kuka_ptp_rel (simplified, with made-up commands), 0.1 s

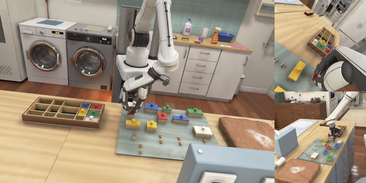R joints -1 23 118 -62 69 116, 514 -123 56, 1 0 -100, -24 -97 0, 6, tips 22 52 176, 34 78 178, 9 80 178, -14 57 91, -30 56 82. Torso joints 589. Base. Camera 1259 -342 579, -84 26 -48, 23 96 12

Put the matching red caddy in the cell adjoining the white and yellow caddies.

PTP_REL {A1 -0.02, A2 -0.44, A3 0.00, A4 0.06, A5 0.40, A6 -0.48}
GRIP(0.0)
SET_index({index_x 0.1, index_y -1.4, index_z -0.5})
SET_middle({middle_x -0.8, middle_y -0.6, middle_z -1.1})
SET_ring({ring_x 0.1, ring_y 0.3, ring_z -2.3})
SET_little({little_x 0.2, little_y 0.6, little_z -2.0})
